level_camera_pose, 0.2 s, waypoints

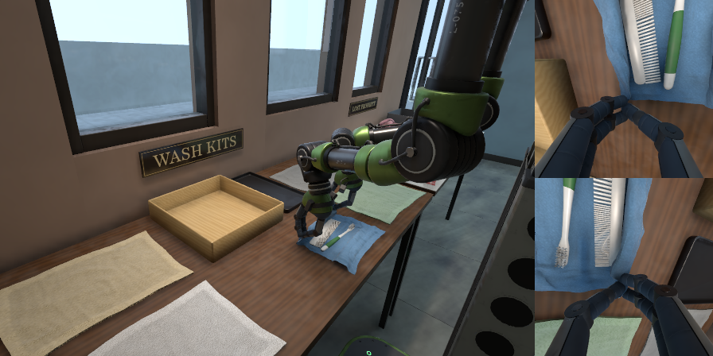R 252 494 898, -24 95 19, -89 -29 35, 0, tips 0 -7 145, 12 4 146, -12 3 147. L 126 494 729, -23 96 18, 60 29 -75, 0, tips 0 6 145, 12 -4 147, -12 0 146. Base. Camera 546, 2 41 91, 100 -4 0
R563623474476595519411471535000t500500500i500500500m500500500 L532624432477596518560529425000t500500500i500500500m500500500 B500500500

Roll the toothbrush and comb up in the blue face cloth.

R566624472474594521414467539000t500529481i500477487m500476486 L534624431473594521561534429000t500473482i500523487m500522487
